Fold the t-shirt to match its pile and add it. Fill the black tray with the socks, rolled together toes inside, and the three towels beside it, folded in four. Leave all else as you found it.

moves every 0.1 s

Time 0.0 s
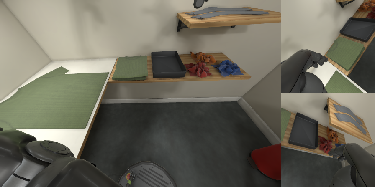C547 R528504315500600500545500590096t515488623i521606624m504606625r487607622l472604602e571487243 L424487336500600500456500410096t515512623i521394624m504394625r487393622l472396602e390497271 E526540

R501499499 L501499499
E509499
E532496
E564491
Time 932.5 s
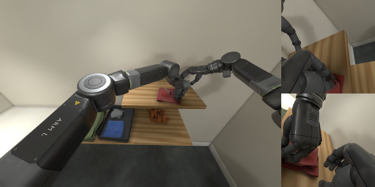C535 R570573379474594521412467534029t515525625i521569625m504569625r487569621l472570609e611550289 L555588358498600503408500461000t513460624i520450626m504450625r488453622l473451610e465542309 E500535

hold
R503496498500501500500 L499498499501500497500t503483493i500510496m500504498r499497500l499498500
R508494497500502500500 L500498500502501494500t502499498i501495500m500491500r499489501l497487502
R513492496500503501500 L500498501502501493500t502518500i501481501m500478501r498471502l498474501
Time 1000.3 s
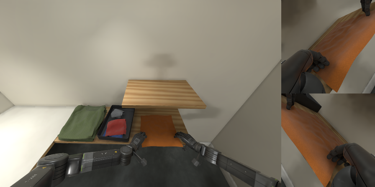C535 R572678339481593533454462580079t515500624i521594625m504595625r487594622l473592608e622600247 L502678340519593533453538420078t515500625i521407625m504406625r488406622l472405607e411615282 E500535

R499500504 L499500506
R499499503m500499500 L499499505
R499496502m500498500 L499496503
R499492500 L499492501m500501500
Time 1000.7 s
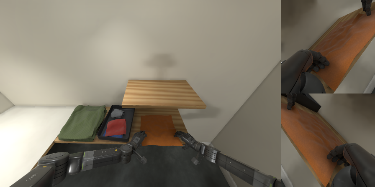C535 R572678340481593533454462580079t515500624i521594625m504595625r487594622l473592608e622600248 L502678342519593533453538420078t515500625i521407625m504406625r488406622l472405607e411614283 E500535

R499490497501500500500 L500490497501500499500e496495503
R498491493502500501500 L499491493502500499500e495498499
R500496487505500503500 L498497487505500497500e494508487
R501500483509500505500 L498501483509500495500e494516476
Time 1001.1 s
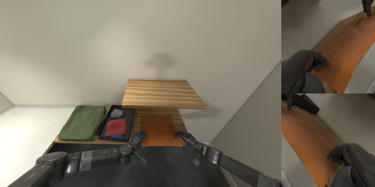C535 R572675338479591535455459579078t515500624i521594625m504593626r487594622l473592608e622600243 L502675339520591535454541421078t515500625i521407625m504407625r488406622l472405607e409614281 E500535

R503504479511500506500e484530457 L498504480511500493500
R504505479511500506500 L498504481511500493500
R504505482510500506500 L498505483510500494500
R503505486509500505500 L498505487509500495500
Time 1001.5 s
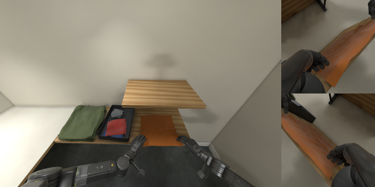C535 R573676332473584547458446573078t515500624i521594625m504593626r487594622l473592608e616610229 L502676334527584547458554427078t515500625i521407625m504407625r488406622l472405607e407621270 E500535

R502508491508500504500 L498508491507500496500
R500510495506500503500 L499510496506500497500
R499510499504500502500 L500510498504500497500
R498508500502500501500 L500508500502500498500
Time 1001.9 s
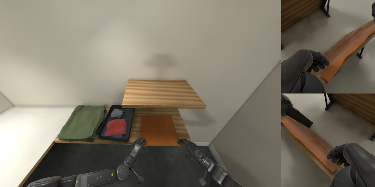C535 R573680329468577555461437567078t515500624i521594625m504593626r487594622l473592608e610616224 L502679331532577555461563433078t515500625i521407625m504407625r488406622l472405607e409625265 E500535

R498505501 L499506500501500499500
hold
R499500501 L499501500
Rm501500500
hold
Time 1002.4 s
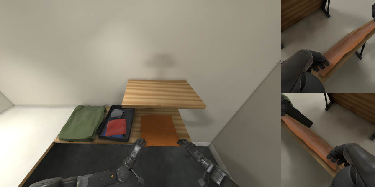C535 R573681329468577556462436566079t515500624i521594625m504594625r487594622l473592608e609617225 L502681331532577556461564434078t515500625i521407625m504407625r488406622l472405607e410626265 E500535

hold
Rm500499500
L499500501
R499501501500500500500 L499501502m500499500
Ri500499500
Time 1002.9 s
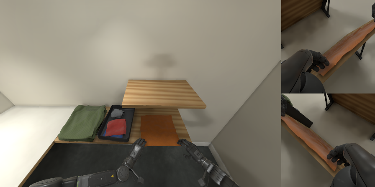C535 R573681329468576556462435566079t515500624i521594625m504594625r487594622l473592608e609617225 L502681331532576556461564434078t515500625i521406625m504406625r488406622l472405607e410626265 E500535

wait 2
Lm500501500
R499500501t500506500i500495500m500495500r500495500l499494501 Lt500496500i500506500m500505500r500504500l500504502
R498499502499501500500l499494501 L500499501
R498498502t500506500i500495500m500495500l500496500 L500498502t500496500m500505500r500504500
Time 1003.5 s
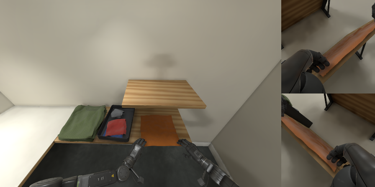C535 R573681330468576556462435566073t515504624i521592625m504592625r487590622l473585610e609617225 L502681331533576556462565434074t515497625i521409625m504408625r488409622l472409608e410626265 E500535

R498498502t500506500i500494500m500495500r500495500l500501499 L500498502t500496500i500506500m500505500r500504500l500505501
R498498502500500500500t500506500i500494500m500495500r500495500l499503498 L501498502t499496500i500506500m500505500r500505500l500506501
R498498502t500505500i500494500m500495500r500495500l499503498 L501498502t499496500i500506500m500505500l500505500
R498498502t500505500i500494500m500495500r500495500l499503498 L501498502t500496500i500506500m500505500r500505500l500504500
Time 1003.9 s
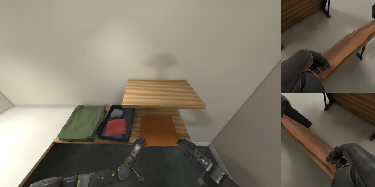C535 R572680330468576556463435566061t515511624i521586625m504587625r487584622l473583611e609617225 L503680332532576556461564434064t515492625i521414625m504413625r488415622l473416609e410626265 E500535

R498497502t500504500i500494500m500495500r500495500l499503498 L500497502t500496500i500506500m500505500r500505500l500504500
R498497502t500504500i500494500m500495500r500495500l499508498 L501497502i500506500m500505500r500505500l500505500
R498498502t500504500i500495500m500495500r500495500 L500498503t500496500i500506500m500505500r500505500
R498498503t500504500i500495500m500495500r500495500 L501498503501500500500t500496500i500505500m500505500r500505500l500504500
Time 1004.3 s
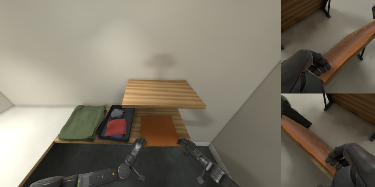C535 R572679331468576556463435566051t515516624i521581625m504582625r488578622l473589609e609617225 L503679333533576556462564434054t515488625i521420625m504419625r488421622l472421609e410625266 E500535

R498497502i500495500m500495500r500495500 L500498502t500496500i500505500m500505500r500505500l500504500
R498497502t499503500i500495500m500495500r500495500 L501498502t500496500i500505500m500505500r500505500l500504500
R498498502t499503500i500495500m500495500r500495500 L501498502t500496500i500505500m500505500r500505500l500504500
R497497503t500503500i500495500m500495500r500495500 L501497502t500496500i500504500m500505500r500505500l500504500
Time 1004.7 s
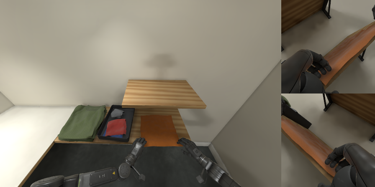C535 R571679332468576556463435566043t515519624i521577625m504578625r488573622l472590609e609617226 L504678333532576556462565434045t515484625i521424625m504424625r488426622l472425609e411625266 E500535

Rt500503500i500495500m500495500r500495500 L500497502t500495500i500504500m500505500r500505500l500505500
R497497502t500503500i500495500m500495500r500494500 L500498502t500495500i500504500m500505500r500505500l500505500
R498497502t500503500i500495500m500495500r500494500 L500498502t500495500i500504500m500505500r500506500l500505500
R498497502501500500500t500503500i500495500m500495500r500494500 L501498502t500495500i500504500m500505500r500506500l500505500
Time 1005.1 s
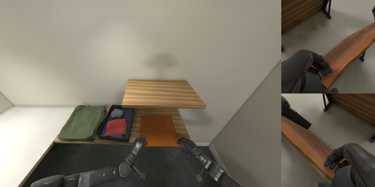C535 R571678332468576556462435566034t515522624i521571625m504572625r488566622l472590609e609617226 L504678334532576556461565434035t515478625i521429625m504429626r488433622l472431609e411625266 E500535

R498498502t500503500i500495500m500495500r500494500 L501498502t500495500i500504500m500506500r500506500l500505500
R497498502t500503500i500495500m500495500r500494500 L501498502t500495500i500504501m500506500r500506500l500506500
R498497502t500503500i500495500m500494500r500494499 L501498502t500495500i500504501m500506500r500506500l500506500
R498497502t500503500i500495500m500494500r500493499 L501498502500501499500t500494500i500505500m500506500r500506499l500506500
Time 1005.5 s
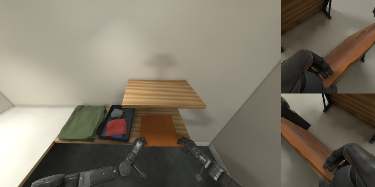C535 R570677333468576557463435566025t515525624i521565625m504566626r487561622l472590609e609617226 L505677335532576556462565435024t515473625i521434626m504434626r488439622l472438609e411625267 E500535

R498497502t500503500i500495500m500494500r500493499 L501497502t500494499i500507499m500507499r500507499l500506500
R498497503t500504500i500495500m500494499 L500497502t500494499i500507499m500507499r500506499l501506500
R498497502t500504500i500495500m500494499r500494500 L500497502t500495500i500506500m500507499r500505500l501506500
R498497502t500504500i500494500m500494500r500495500 L500497502i500504500m500506499r500505500l500506500
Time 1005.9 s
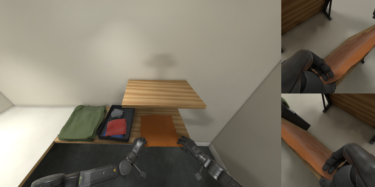C535 R570675334468576557463435566014t515530624i521558626m504559625r487553622l472590609e610617227 L505675335533576556461565435008t515465624i521442625m504442626r487446622l473446610e411625267 E500535

R498496502t500504500i500494500m500495500r500495500 L500497502t500497500i500505500m500506499r500505500l500506500
Rt500504500i500494500m500495500r500494499 L500497502t500495500i500505500m500506500r500506500
R498498501t500504500i500494499m500494499 Lt500495500i500505500m500505500
Rt500504500i500494499m500494500 L500498501t500495500i500506500m500505500
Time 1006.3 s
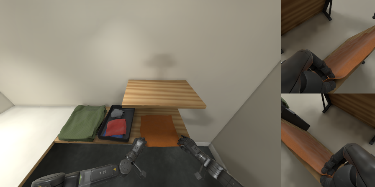C535 R569675334468576557463435566004t515534624i521552626m504554626r487548622l472590609e610616227 L506675336533576556461565435001t515463625i521446626m504447626r487451622l472451610e411625268 E500535

R499499499t500504500i500494499m500494500 L500498500t500493500i500507499m500506500
R499499499t500505500m500494499 Lt499492499i500507498m501507499
Rt500506500m500497499 L499499500t500491497m501504498
Rt500503499i500499500m500496498 Lt501481493i499510496m501507496
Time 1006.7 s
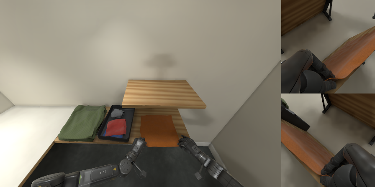C535 R569674334468576557463435566001t515535626i521549625m503552627r487547621l472590609e610616227 L506674336533576556461565435000t516464626i521450626m504449627r487453622l472451610e411625268 E500535

Rt501512496i499494498m501493497 Lt502472490i498513495m501509495
Rt502521493i499489496m501490496 Lt502470488i498513494
Rt502526490i498486494m501489495l501499500
Lt502472489i500515494
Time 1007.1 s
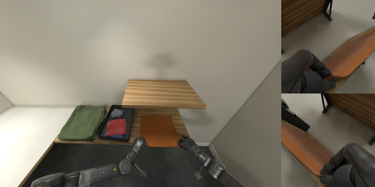C535 R569674334468575557463434566000t515537625i524546624m503551627r487547621l472589609e610616227 L506674336534576556461565435000t515461626i518448626m505449627r487453622l472451610e411625268 E500535

Ri497488495
Ri495491496l500499500
Rl500498501
Lm500509495
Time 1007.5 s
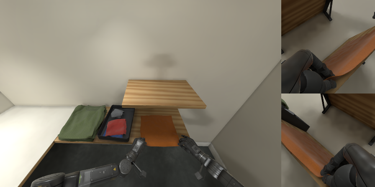C535 R570674334468575557463434565000t512539624i521546624m502551627r487547621l472588609e610616227 L506674336533576556462565435000t517462626i522449626m505449627r487453622l472451610e411625268 E500535

Ri498489495
Rl500501500
hold
Lt501471489
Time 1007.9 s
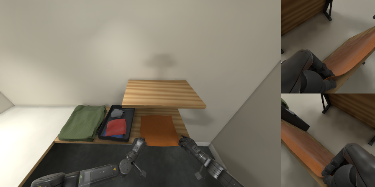C535 R569674334468575557463434566000t510539624i518547624m502552627r487546621l472588610e610616227 L506674336533576556461565435000t517462626i522449626m504449627r487453622l472451610e411625268 E500535

hold
hold
R499500500 L499499500
R498495499498500500500 L499494498
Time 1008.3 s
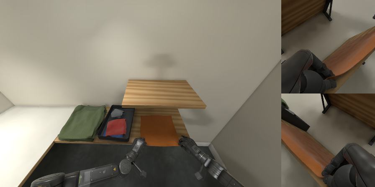C535 R569674334468576557463434566000t510539624i518547624m502552627r487546621l472588610e610616227 L506674336533576556461565435000t517462626i522449626m504449626r487453622l472451610e411625268 E500535

R497488498497500499500 L499487496499500501500
R496479498496500498500 L498478495498501501500e488490506
R494472497495501497500 L497471496498503502500e484485510
R491468497494501497500 L494468496497504502500e482482513
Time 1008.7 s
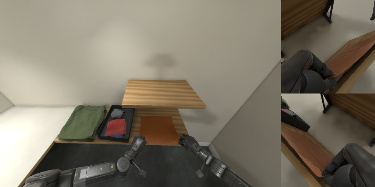C535 R568666333471580552461440570000t510539624i518547624m502551627r487546621l472588610e615611226 L505665334533578554458563434000t517462626i523449626m504452625r487453622l472451610e407622270 E500535

R488467498493501497500 L492468498496504502500e481480514
R486467500493501496500 L490469499496503503500e481477515
R485468501493501496500 L489469500496503503500
R486468501494501496500 L489469500496504503500
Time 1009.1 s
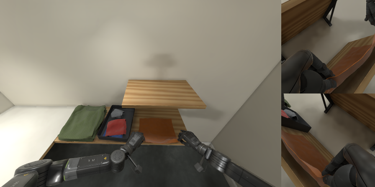C535 R563653332475586545460449576000t510539624i518546624m502551627r487546621l472588610e624600230 L501653333532582548453558433000t517462626i523449626m504453625r487453622l472451610e399613275 E500535

R487468500494501497500 L489468501495504502500
R487468500495501497500 L490468501496503502500
R488468501496500498500 L490468501497503502500e486472514
R488468502497499498500 L490469501498503502500e487472513
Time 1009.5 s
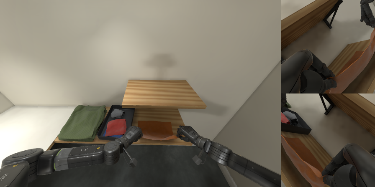C535 R559641332479589539459455579000t510539624i518546624m502551627r487546621l472588610e629589237 L498640333532585542448553433000t517462626i523449626m504453624r487453622l472451610e393602280 E500535

R488468502497498498500 L490468503498502502500e487472511
R488467503497498498500 L490468503497502501500e488472509
R489467503497499499500 L490467503497502501500e490471509
R490468503497499499500 L492468503498503502500e491471509
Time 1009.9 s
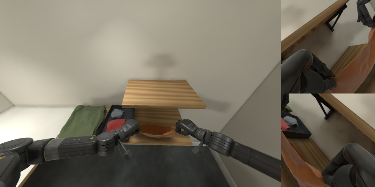C535 R555630333480591536456459580000t510539624i518546624m502551627r487546621l472588610e631582243 L494630334531587539446550432000t517462626i523449626m504454624r487453622l472451610e388591284 E500535

R492468502497499498500 L494468503498502502500e493472509
R496467502498498499500 L496467502498502501500e494473508
R498467502499498500500 L498467502499502501500e496474508
R499466502500498500500 L499467502499502501500
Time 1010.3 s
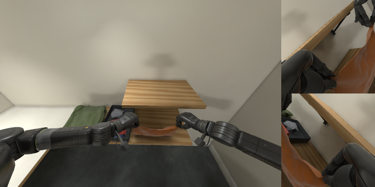C535 R553618334481593532454462581000t510539624i518546624m502551627r487546621l472588610e632577247 L493617335530588536443547433000t517462626i523449626m504454624r487453622l472451610e386580288 E500535

R499466501501498500500 L499467501
R500466501501497501500 L499466501
R500467500501497501500 L499466501500501500500
R500466501 L499466501
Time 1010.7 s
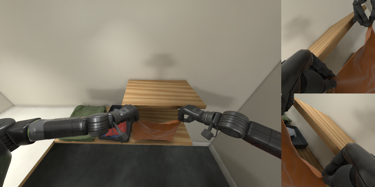C535 R553604335479592533452461579000t510539624i518546624m502551627r487546621l472588610e633571247 L493604335530589535441546434000t517462626i523449626m504454624r487453622l472451610e385572290 E500535

R499466501501498500500 L499466502499501501500e499473504
R500466502501496501500 L499467502e499473503
R501468503502495501500 L498468503500501500500e500474502
R502471504502495501500 L498471504e499480500
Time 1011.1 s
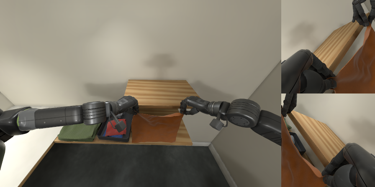C535 R553590336476591533448459575000t510539624i518546624m502551627r487546621l472588610e633568248 L492589337530589534440546434000t517462626i523449626m504454624r487453622l472451610e385561291 E500535

R501476504502495501500 L497475504
R501481504502495502500 L498481504
R501486504501496501500 L498487503
R500492502 L499492502
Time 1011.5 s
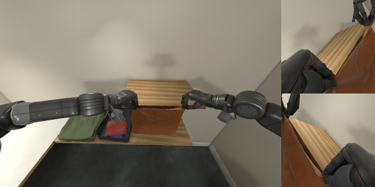C535 R554583338473590534444457571000t510539624i518546624m502551627r487546621l472588610e633567249 L492583338530589534440546434000t517462626i523449626m504454624r487453622l472451610e385556291 E500535

hold
hold
hold
hold
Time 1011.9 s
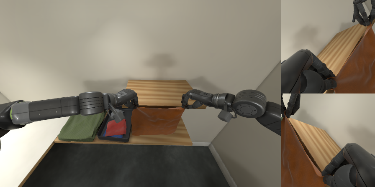C535 R554583338473590533444457571000t510539624i518546624m502551627r487546621l472588610e633568250 L492582339530589534440546434000t517462626i523449626m504454624r487453622l472451610e385556291 E500535

L499499498
R499499498
L498499498
hold
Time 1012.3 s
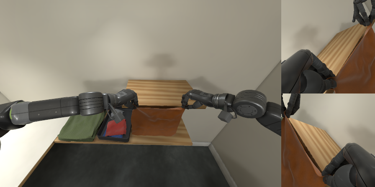C535 R554583338473590533444457571000t510539624i518546624m502551627r487546621l472588610e633567249 L492582338530589534440546434000t517462626i523449626m504454624r487453622l472451610e384556291 E500535

hold
hold
hold
hold
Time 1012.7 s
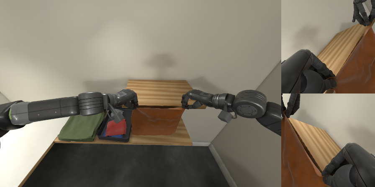C535 R554583338473590533444457571000t510539624i518546624m502551627r487546621l472588610e633567249 L492583338530589534440546434000t517462626i523449626m504454624r487453622l472451610e384556291 E500535

hold
hold
hold
hold
